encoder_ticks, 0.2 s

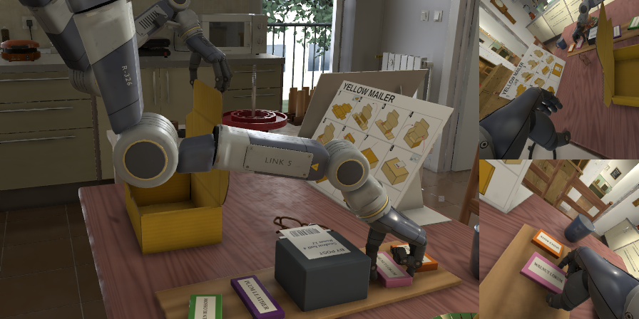R joints 12 20 15 61 -1 -43 -7, 547 -375 776, 0 0 -100, 94 -35 0, 36, tips 15 11 124, 15 80 125, 6 43 74, -10 40 66, -21 39 60. L joints 24 39 -5 80 39 -107 -64, 522 259 1005, -2 3 -100, -50 87 4, 47, tips 15 -16 124, 21 -78 125, 4 -78 125, -13 -78 122, -28 -80 110. Torso joints 683. Base. Camera -99 -899 1219, 51 81 -30, 85 -53 1
2184,2271,2214,2747,2040,1554,1971,36,15,11,124,15,80,125,6,43,74,-10,40,66,-21,39,60,2317,2488,1992,2958,2495,836,1320,47,15,-16,124,21,-78,125,4,-78,125,-13,-78,122,-28,-80,110,683,0,0,2048

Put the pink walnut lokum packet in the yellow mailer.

2184,2271,2214,2747,2040,1554,1971,29,15,16,124,15,74,125,6,43,74,-10,41,66,-21,38,60,2317,2488,1992,2958,2495,836,1320,47,15,-16,124,21,-77,126,4,-78,125,-13,-78,122,-28,-80,110,683,0,0,2048
